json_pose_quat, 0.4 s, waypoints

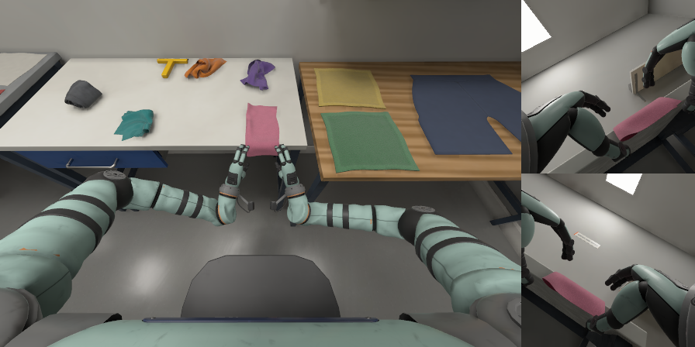R 507 -59 813, 91 34 -24, 26 0 97, 61, tips 12 2 105, 18 76 106, 3 77 105. L 506 48 814, 91 -34 -25, -26 0 -96, 62, tips 13 -2 104, 17 -77 105, 3 -77 105. Base. Head 0 50. Camera 159 0 1305, 50 0 -87, 0 -100 0
{"right": {"position": [0.507, -0.059, 0.813], "rotation": [0.328, 0.478, 0.626, 0.522], "gripper": 0.061, "thumb": [0.012, 0.002, 0.105], "index": [0.018, 0.076, 0.106], "middle": [0.003, 0.077, 0.105]}, "left": {"position": [0.506, 0.048, 0.814], "rotation": [0.326, -0.479, 0.627, -0.520], "gripper": 0.062, "thumb": [0.013, -0.002, 0.104], "index": [0.017, -0.077, 0.105], "middle": [0.003, -0.077, 0.105]}, "base": [0.000, 0.000, 0.000], "head": [-0.001, 0.873]}

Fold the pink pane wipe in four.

{"right": {"position": [0.537, -0.051, 0.811], "gripper": 0.062, "index": [0.018, 0.075, 0.106]}, "left": {"position": [0.536, 0.037, 0.811], "rotation": [0.326, -0.480, 0.628, -0.519]}}
